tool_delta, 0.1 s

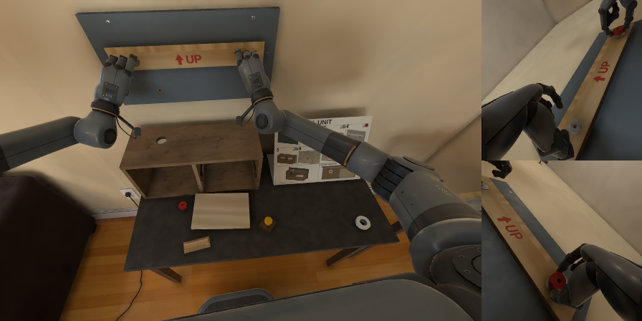R 11 292 636, -10 2 99, -34 -94 -2, 16, tips 17 23 124, 25 66 125, 6 45 64, -14 43 56. L -333 290 584, -9 0 100, -50 87 -5, 25, tips 17 -18 107, 27 -75 109, 6 -44 74, -13 -40 67. Base. Head -9 52. Camera 810, 0 78 62, 100 0 0

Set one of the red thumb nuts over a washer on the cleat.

R501501501500500500485t503517496i499484495m500500500r500500500 L500500500500500500501t500500500i500500500m500500500r500500499 B500500500
